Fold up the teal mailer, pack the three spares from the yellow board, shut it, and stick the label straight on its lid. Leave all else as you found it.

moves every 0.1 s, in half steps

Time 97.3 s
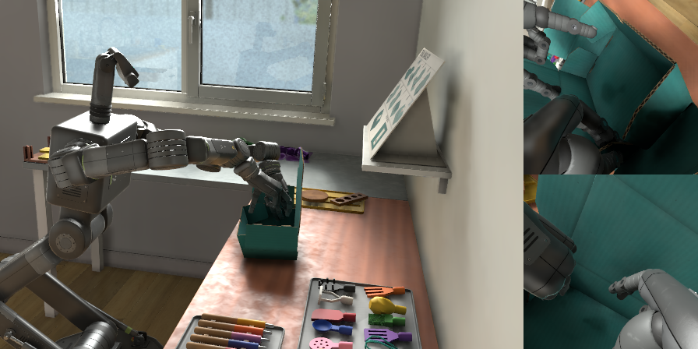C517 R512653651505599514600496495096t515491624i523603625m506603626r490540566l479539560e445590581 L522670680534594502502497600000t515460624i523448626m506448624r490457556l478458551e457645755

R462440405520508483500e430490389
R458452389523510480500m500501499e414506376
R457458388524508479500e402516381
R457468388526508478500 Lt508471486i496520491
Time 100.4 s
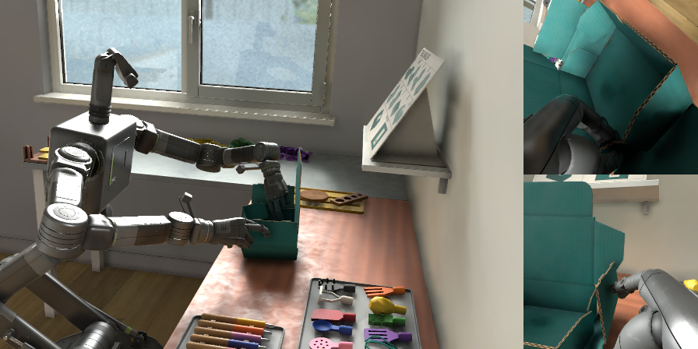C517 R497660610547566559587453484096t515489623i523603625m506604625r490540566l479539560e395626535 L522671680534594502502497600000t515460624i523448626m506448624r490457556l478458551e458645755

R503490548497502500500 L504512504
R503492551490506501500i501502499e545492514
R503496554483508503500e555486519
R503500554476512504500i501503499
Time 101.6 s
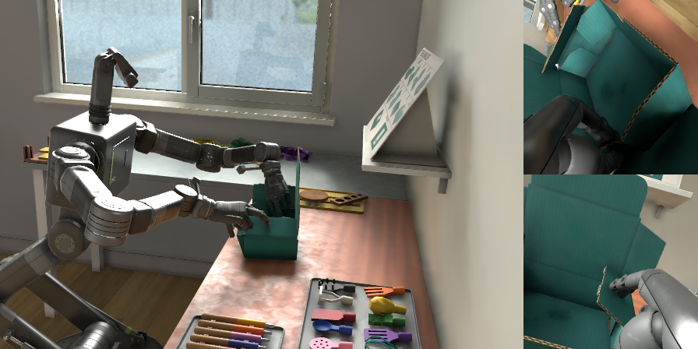C517 R497660628550580534587453483096t515489623i524606624m506605625r490540566l479539560e418623545 L522671680534594502502497600000t515460624i523448626m506448624r490457556l478458551e458645755

Ri500498501
Rm500499501
R500500500i499497501
Lm499507498
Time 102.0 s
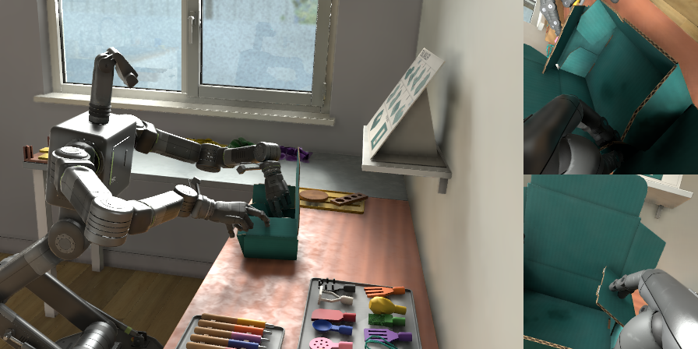C517 R497660628550580534587453483096t515489623i524605625m506604626r490540566l479539560e418623545 L522671680534594502502497600000t515460624i523448626m506448624r490457556l478458551e458645755

hold
Ri500498501
hold
Rt500505501i500496501m500499500
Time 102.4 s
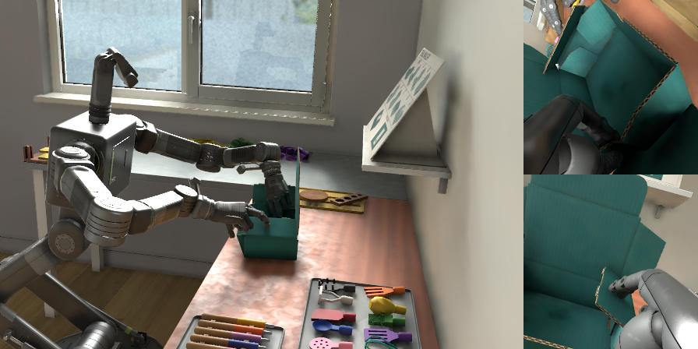C517 R497660628550580534587453483096t515489623i524604625m506604626r490540566l479539560e418623545 L523671680534594502502497600000t515460624i523448626m506447625r490457556l478458551e458645755

R501500501496500499500t500510501i500490501m500494500
R504498501492504497500t500514501i500488501m500489500 Lt507472486i495520490
R506498503490506496500t500511500i500488500m500489500
R507496504490506496500t500501500i500496500m500490500
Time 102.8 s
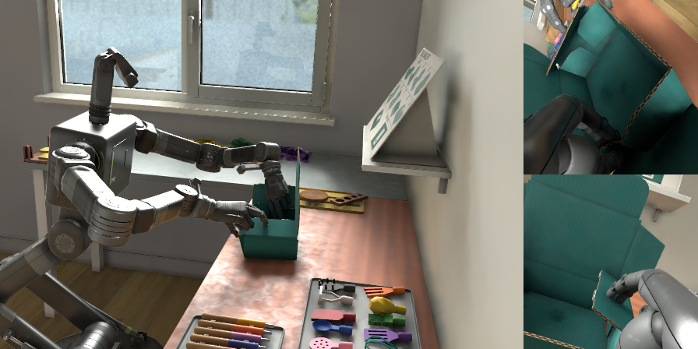C517 R498660627552580530585451483078t515501625i524594626m506595626r490540566l479539560e419624546 L523671680534594502502497600000t515460624i524448626m506448625r490457556l478458551e458645755

R506496506490504496500t500502501i500501500m500501500l500500499
R506496503490504496500t500504501r500501498l500500498e518492513
R506496503490506496500t500511500i500497500m500501499r500500497l500500497
R506496503490506496500t500508500m500497500
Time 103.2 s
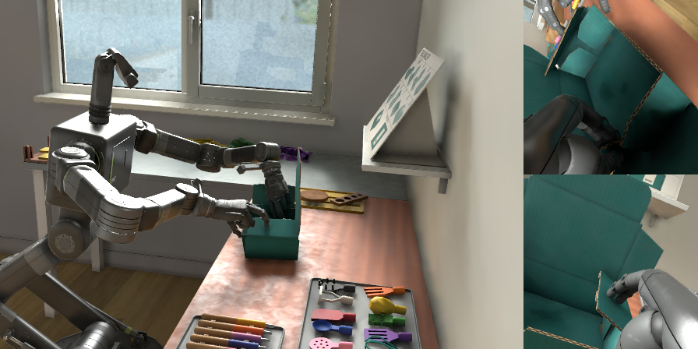C517 R500660628556580522583447484073t514506625i524593626m506594625r490540564l479539557e423623548 L523671680534594502502497600000t515460624i524448626m506448625r490457556l478458551e458645755

R507496504490506496500t501505500i500495500r500500497l500501498 L499510501501500501500
R506496503490506496500t501503500i500495500m500497500r500501498
R506502503490506501500t501504500m500497500
R506510500490506510500t502505500
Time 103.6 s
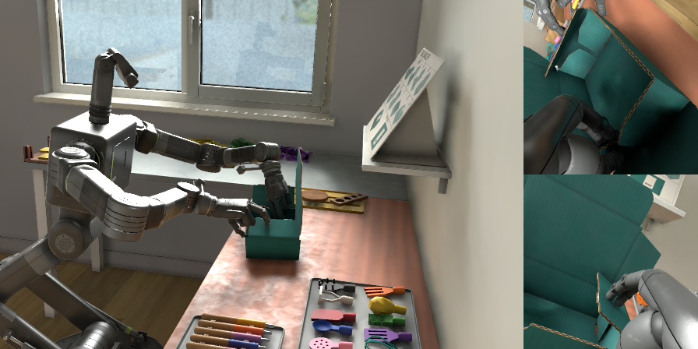C517 R501660628557581514582445484067t515508625i524589626m506590625r490541562l478540556e426623551 L523671680534594502502497600000t515460624i524448626m506448625r490457556l478458551e458645755

R506516497490508516500t501506500i500497500m500498500
R506520492489508517500i499496500m500497500l501500499
R507520490489508517500t500505499r500500499
R506520489490508516500t499506500i500497500m500496500r500501498
